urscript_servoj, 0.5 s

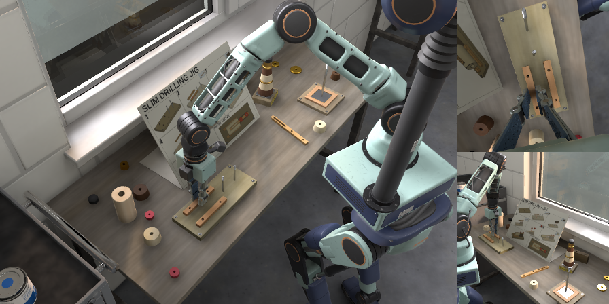R joints -40 52 32 95 -37 44 -21, 270 470 54, 0 0 -100, -94 -35 0, 15. Torso joints 343. Base. Camera -482 812 1135, 59 -35 -73, -51 -86 0
servoj([-0.6988, 0.9063, 0.5603, 1.6625, -0.6421, 0.7653, -0.3681])
rq_move(227)
set_torso([0.343])
set_base([0.000, 0.000, 0.0000])

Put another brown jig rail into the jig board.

servoj([-0.7066, 0.9219, 0.5494, 1.6602, -0.6508, 0.7498, -0.3622])
rq_move(238)
